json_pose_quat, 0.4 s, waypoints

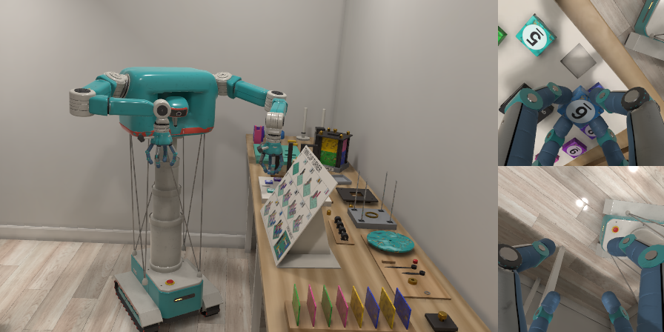R 411 -196 127, 0 0 -100, -78 62 0, 67, tips 0 -40 123, 41 0 123, 0 40 123, -40 0 123. L 564 231 89, 0 0 -100, -46 -89 0, 27, tips 0 20 123, 20 0 123, 0 -20 123, -20 0 123. Base. Camera 2077 -877 665, -80 53 -29, 53 84 6
{"right": {"position": [0.411, -0.196, 0.127], "rotation": [0.003, -0.433, 0.901, 0.001], "gripper": 0.067, "thumb": [0.000, -0.040, 0.123], "index": [0.041, 0.000, 0.123], "middle": [0.000, 0.040, 0.123], "ring": [-0.040, 0.000, 0.123]}, "left": {"position": [0.564, 0.231, 0.089], "rotation": [0.001, -0.972, 0.235, 0.002], "gripper": 0.027, "thumb": [0.000, 0.020, 0.123], "index": [0.020, 0.000, 0.123], "middle": [0.000, -0.020, 0.123], "ring": [-0.020, 0.000, 0.123]}, "base": [0.000, 0.000, 0.000]}

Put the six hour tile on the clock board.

{"right": {"position": [0.410, -0.196, 0.127], "index": [0.040, 0.000, 0.123]}, "left": {"position": [0.570, 0.223, 0.074], "rotation": [0.001, -0.966, 0.260, -0.003], "gripper": 0.012, "thumb": [0.000, 0.011, 0.119], "index": [0.007, 0.000, 0.117], "middle": [0.000, -0.008, 0.117], "ring": [-0.006, 0.000, 0.116]}}
